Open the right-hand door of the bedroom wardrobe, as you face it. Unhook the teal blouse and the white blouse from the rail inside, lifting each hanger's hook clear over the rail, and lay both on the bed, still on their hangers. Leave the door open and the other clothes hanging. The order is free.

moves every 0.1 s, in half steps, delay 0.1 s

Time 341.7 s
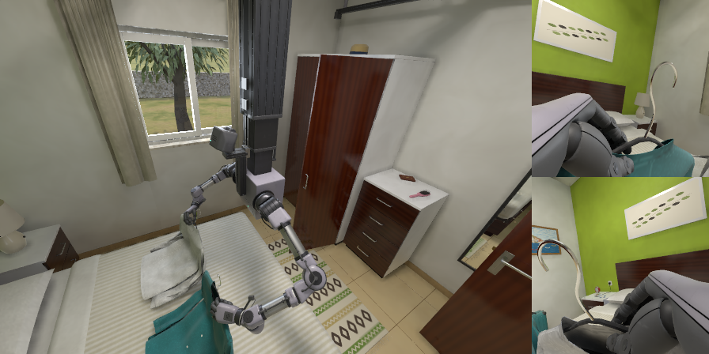C530 R384761520534556424433458439005t515534624i521553625m505555624r488556621l470556609e435702611 L458761388453556568587541527005t515466624i521447625m505444625r488441620l470442609e563701383

R566570539 L566570539
R568572538502500500500 L568572538498500500500
R566570539502502500500 L566570539
R566570539502502502500 L568570538498498498500
R566570539500502502500 L568570538498498498500
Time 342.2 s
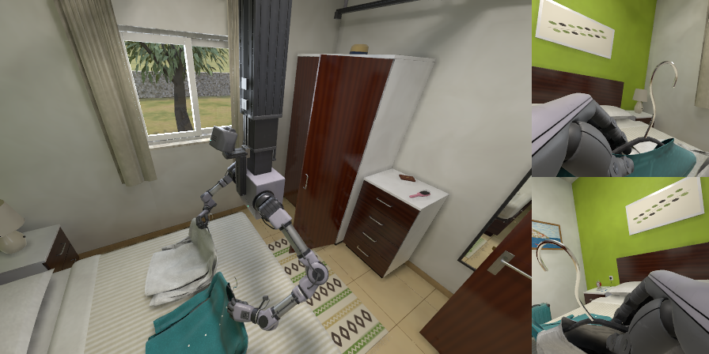C530 R401779530533556424432459439005t516534624i521553625m505555624r488556621l470556609e447707611 L475779398452556567587542527005t515466624i521448625m505444625r488441620l470442609e569707394

R566568537500504502500 L566568537496498501500
R568572538503504504500 L566572539496496501500
R571572540503504504500 L568572538496496499500
R569570540503506504500 L568570538496494499500
R566568537505508503500 L566570537496492499500
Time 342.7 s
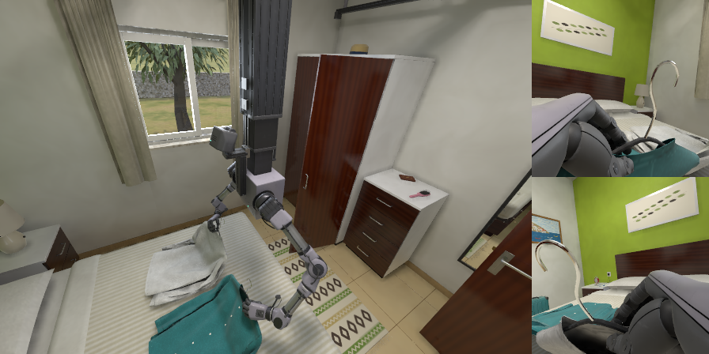C530 R418797539529558424431457442005t515534624i521553625m505555624r488556621l470556609e460715607 L492797407449558564586543529005t515466624i521448625m505444625r488441621l470442609e572715407

R568572536505510505500 L568572538493490497500
R568572538505510505500 L569570540492490497500
R568572538507512505500 L566570539491488495500
R566570537511512504500 L564570539491488495500
R566570537515514506500 L564572539489486492500t504468485r500505498
